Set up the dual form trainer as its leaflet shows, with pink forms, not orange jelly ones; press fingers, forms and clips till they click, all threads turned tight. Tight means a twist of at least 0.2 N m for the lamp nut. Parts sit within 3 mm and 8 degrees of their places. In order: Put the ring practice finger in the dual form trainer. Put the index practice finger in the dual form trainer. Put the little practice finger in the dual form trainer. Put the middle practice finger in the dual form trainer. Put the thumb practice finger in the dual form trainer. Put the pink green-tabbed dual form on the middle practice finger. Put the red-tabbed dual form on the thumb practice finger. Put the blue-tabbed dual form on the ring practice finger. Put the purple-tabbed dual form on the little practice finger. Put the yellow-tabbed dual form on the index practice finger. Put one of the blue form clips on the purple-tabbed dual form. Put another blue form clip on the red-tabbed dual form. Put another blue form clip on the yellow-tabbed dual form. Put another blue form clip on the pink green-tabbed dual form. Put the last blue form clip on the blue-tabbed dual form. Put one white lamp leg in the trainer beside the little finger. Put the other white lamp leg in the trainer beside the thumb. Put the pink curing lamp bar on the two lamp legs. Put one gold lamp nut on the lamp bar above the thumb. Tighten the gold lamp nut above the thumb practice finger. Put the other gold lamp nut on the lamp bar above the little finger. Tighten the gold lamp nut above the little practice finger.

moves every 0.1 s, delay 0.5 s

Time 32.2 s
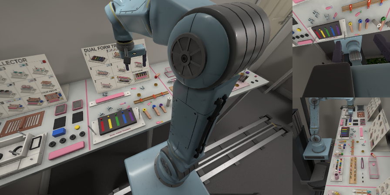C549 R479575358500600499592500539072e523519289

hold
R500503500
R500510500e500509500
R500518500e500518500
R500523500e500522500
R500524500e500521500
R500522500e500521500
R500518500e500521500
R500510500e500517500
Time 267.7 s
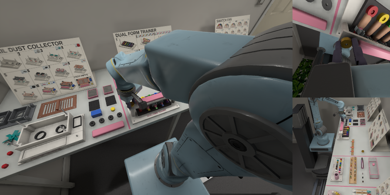C549 R481602324501600499562501579023e524519263

R502499507500554500500e490502498
R503499507500556500500e487503495
R505499506500556500500e484503493
R506499505500556500500e481504490
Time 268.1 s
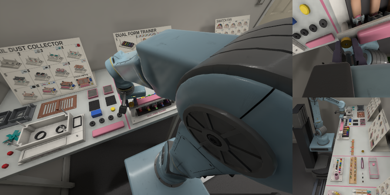C549 R479602326500600499599500513023e521519265

R507499504500556500500e476506487
R507499503500556500500e469510484
R507499501500555500500e462514482
R507499500500556499500
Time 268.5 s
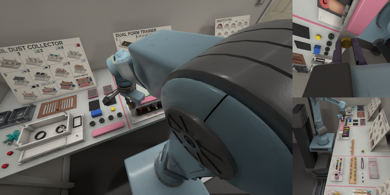C549 R480602329499600499578500437023e517519263

R507499498499556499500
R507500497500556500500
R506500496500556500500
R505500495500556500500
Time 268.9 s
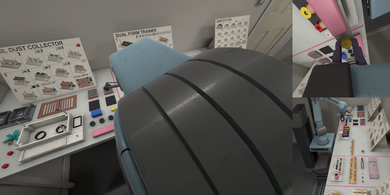C549 R482602330499600499515499401023e507522258

R503500494500556499500
R502500494500556499500
R500500494500556499500
R499500494500553499500
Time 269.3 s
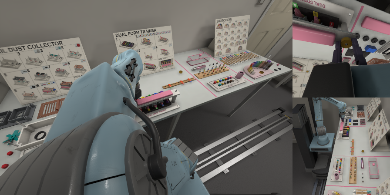C549 R484602329498600500428498431024e487531250

R499500496500541499500e464538512
R499500497500527499500e469535514
R499500499500513499500
hold
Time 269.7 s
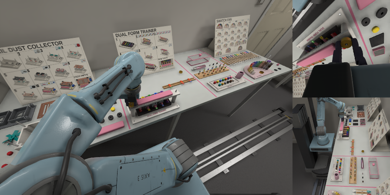C549 R485602327498600500400498508023e465547248

R500500500500500500500
hold
R500500500500500500510
R500500500500500500508
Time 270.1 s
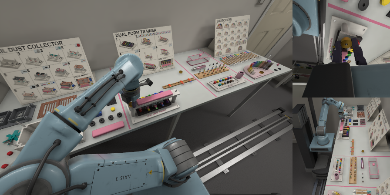C549 R485602325499600500424499565023e449563252

hold
hold
R500499500500497500500
R501494500500488500500
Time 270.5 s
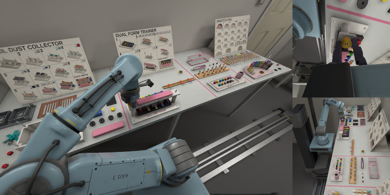C549 R485602325499600500426499568024e448564253

R503490501500477500504
R504491503500462500500
R504494506500450500500
R503497507500445500500
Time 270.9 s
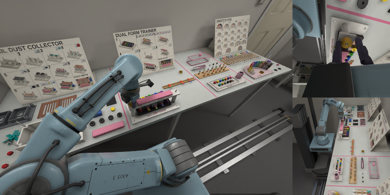C549 R485602325499600500426499567032e448564253

R501499508500444500500
R498500508500445501500
R496500507500445501500
R495500506500445500500
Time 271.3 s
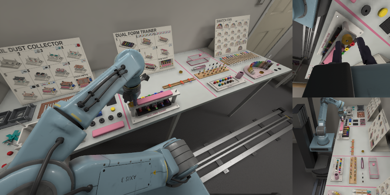C549 R486598326499600500404499529036e456555250

R494500505500446500500
R493500503500445500500
R493499502500445500500
R492499500500445500500
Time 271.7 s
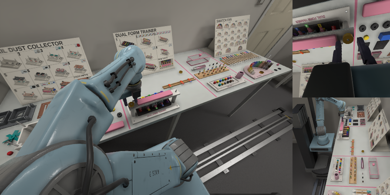C549 R486598329498600499415498447036e475538249

R492500499500445501500
R493500497500445501500e528492514
R494500495500446500500e520495510
R494500494500445500500e516497507
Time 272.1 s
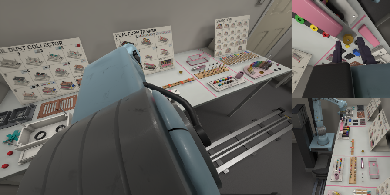C549 R483598331499600499483499401036e497526254

R496500494500445500500
R497500493500447500500
R499500492500447500500
R501500492500448500500
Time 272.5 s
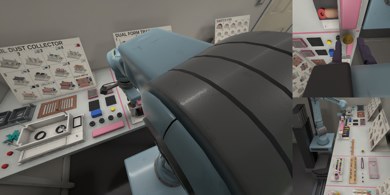C549 R480598330499600498563499422036e513520261

R502500492501449500500
R503500493500449500500
R504500494500449500500e505500494
R506500496500450500500e504500493
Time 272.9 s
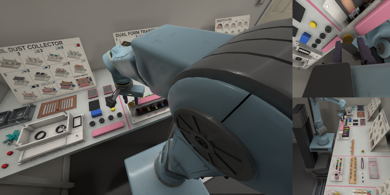C549 R478598328500600498600500493036e520519264

R506500496500451500500
R507500497500451500500
R507500498500452500500
R507499500500452500500
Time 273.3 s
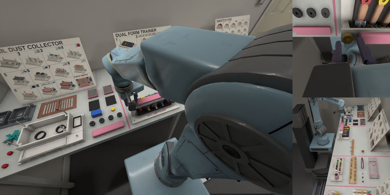C549 R479599324500600499576501565036e523519263

R507500502500452500500
R507500502500452500500
R505501503500459500500
R503503503500470501500
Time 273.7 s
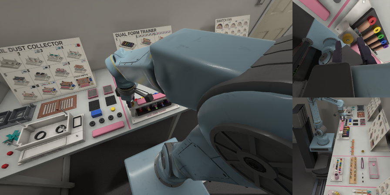C549 R482599323501600499511501599036e526519261

R502507502500482500500
R501509501500493500500
R499508501
R498504502500500500482
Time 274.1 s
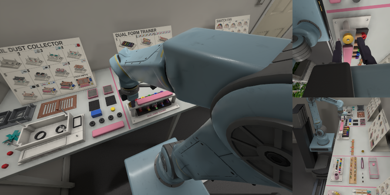C549 R485599324501600500443501582036e530519261

R498501502
R499500501
hold
hold
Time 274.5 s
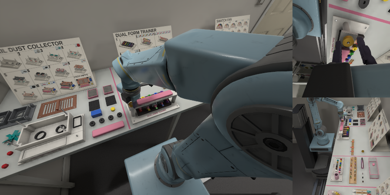C549 R485602324500600500426500567036e530518263

hold
R500500499500501500490
R500500499500508500500
R499500498500517500500
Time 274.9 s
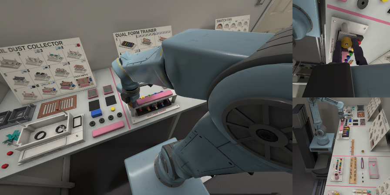C549 R485602325500600500426500567024e530518265

R497500498500530500500
R496500497500541500500e493501496
R495500498500547500500
R495500499500548500500
R494500500500548500500
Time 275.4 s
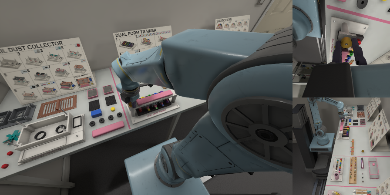C549 R485602325500600500427500568024e530518265

R494500501500549500500
R494500502500550500500
R495500503500550500500
R496500504500550500500
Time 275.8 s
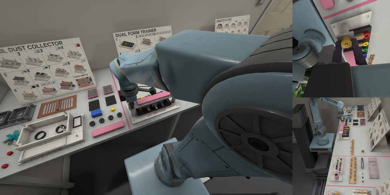C549 R483602324500600500478500598023e528518264

R496500505500550500500
R497500506500550500500
R498500506500550500500e493500502
R500500507500551500500e492500501
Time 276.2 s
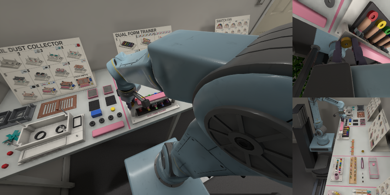C549 R481602324500600499550500587023e526518264

R501500507500553500500
R502500507500555500500
R504500506500556500500
R505499506500555500500
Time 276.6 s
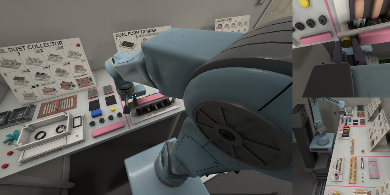C549 R479602326500600499596500528023e523518266

R506499505500554500500e487503492
R507499503500555500500e482504488
R507499502500555500500e478506485
R507499501500555500500
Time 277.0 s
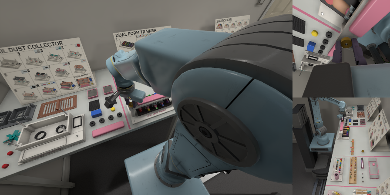C549 R480602328500600499587500451023e520519266

R507500499500555500500
R507500498500556500500
R506500497500549500500
R505500497500537500500
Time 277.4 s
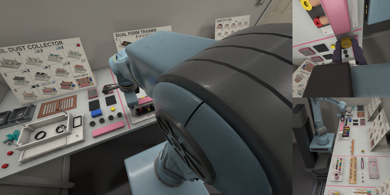C549 R482602330499600499522499402023e515520262

R503500498500523500500
R502500499500511500500
hold
hold
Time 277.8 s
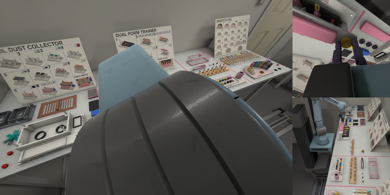C549 R484602330499600499442499418023e501524254

R502500499500511500500
R502500498500520500500
R502500498500524500500e470517493
R502500498500523500500
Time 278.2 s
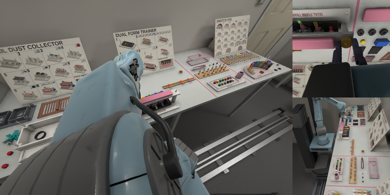C549 R485602329498600500417499445024e492529250

R501500499500515499500
R501500499
hold
hold
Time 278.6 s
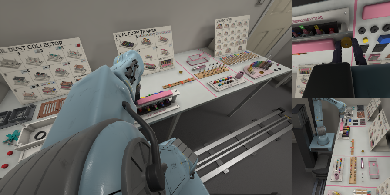C549 R485602328498600500410498457024e488531249

R501500500500501500510
R501500500500501500504
R501497500500501500500
R501492500
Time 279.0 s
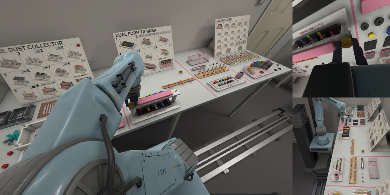C549 R485602328499600500403499477024e481535248

R503488503500498500510
R506486507500493500500
R512488516500485500500
R520492526500476500500
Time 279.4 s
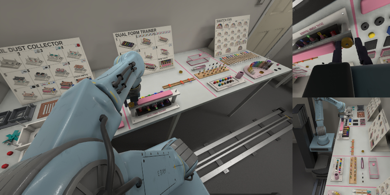C549 R486602328499600500403499477029e480535248

R527497534500468500500e539475539
R531499539500463500500e548476546
R532501540500462500500
R531503538500464500500
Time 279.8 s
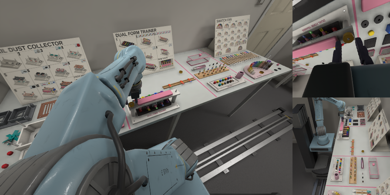C549 R487597329499600500404499473037e484533248

R529504537500465500500
R529504537501465500500
R530505538501465500500e556503543
R531507539500463499500e551509544
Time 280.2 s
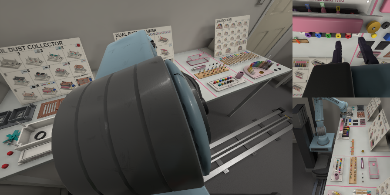C549 R498595343499600500425499434038e501523264

R533508542500460499500
R536508544500458500500
R537510546500457500500
R536511545501458500500e541527541
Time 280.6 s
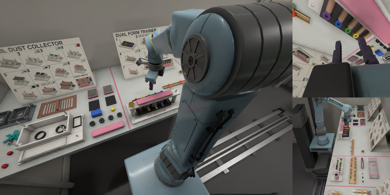C549 R511597360498600499471499404038e529518285

R535511544501459500500e536529538
R535511543500459500500e531530537
R534512542500459499500e525531535
R533513541501460499500e520531533
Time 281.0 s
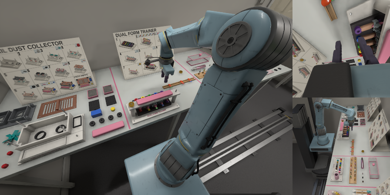C549 R526601378499600499532499405038e551524305

R532513540501462500500e515531531
R531514539501464500500e511532530
R527516534501468500500e508530527
R521515528500473500500e505526523
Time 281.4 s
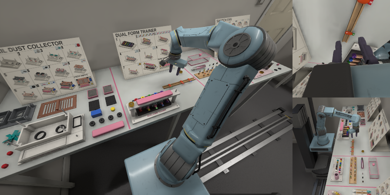C549 R541606398499600498582500442038e567537323

R514512518500483500500e503517515
R507510509501492500500
R502504503501497500500
R500501500
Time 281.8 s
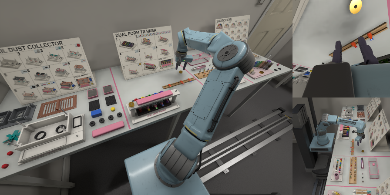C549 R556612416500600499600500497038e575551337

hold
hold
hold
hold
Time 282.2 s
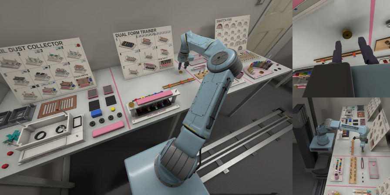C549 R562619425499600499597501525038e577560344

hold
R500504500
R500509500
R500514500
R501516500
R502513501
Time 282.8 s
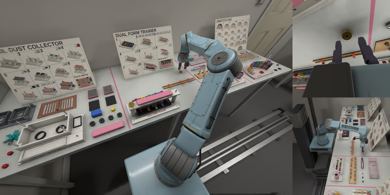C549 R562619424499600499597501526038e577560344

R501509500
R500504500
hold
R500500500500500500480
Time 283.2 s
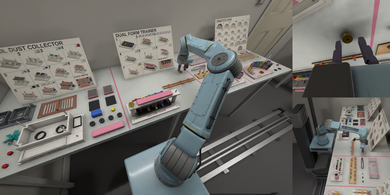C549 R562624424499600499597501526038e577561345

hold
hold
hold
hold
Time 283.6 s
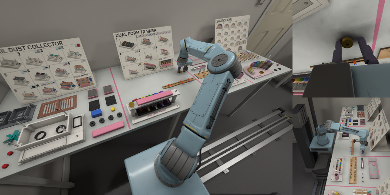C549 R563627425499600499597501526038e578563345

hold
hold
R500500500500500500490
hold
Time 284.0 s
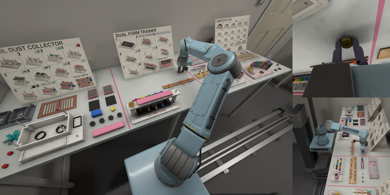C549 R563627425499600499597501526025e578563345

hold
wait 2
R500495500
R500489499500502500500
R498482492500509500500
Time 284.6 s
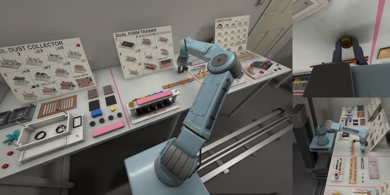C549 R563627425499600499597501526024e578563345

R496477484500518500500
R493474475500528500500e499475477
R491476470500536500500e498472472
R490478465500541500500e494469468
R489479463499543500500e491469467
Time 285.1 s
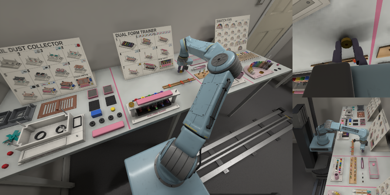C549 R563625424499600499597501525024e578562345

R489480463499543500500e487470466
R489481464500543500500e484470465
R489483463500543500500e480471464
R489484463500543501500e476472464
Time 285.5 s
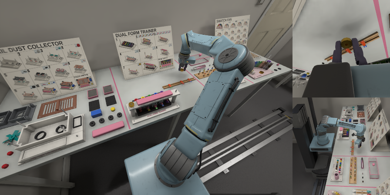C549 R560615415499600500599501485024e577551335

R489485463500544501500e471474463
R489485464499543500500e467476464
R489486464499543500500e462478464
R489487463500543501500e458481464
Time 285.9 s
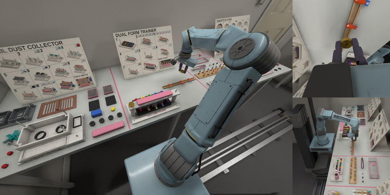C549 R555606399500600500569500428024e572538320

R490489463500543501500
R490490464500543500500
R489492465500542500500
R490494466500540500500
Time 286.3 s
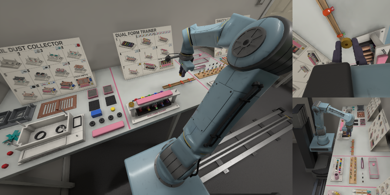C549 R551599383500600500510500401024e559526304

R492498470499535501500
R493502477499527501500e465502486
R496505485500518500500
R497507492500509500500
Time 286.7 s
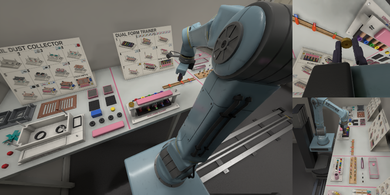C549 R546594366499600500447500415024e538519288

R500505497500504500500
R500501499500501500500
R500500500
hold
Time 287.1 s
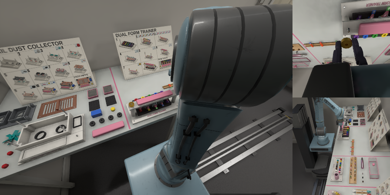C549 R542592353499600500411499454024e519519279

hold
hold
hold
R500503500
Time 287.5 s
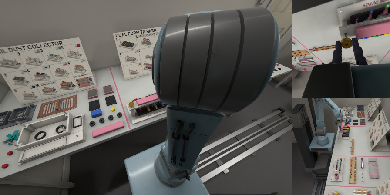C549 R542594351499600500408499462024e515519277

R500507500500500499500
R500508500
R500507500
R500506500
R500505500
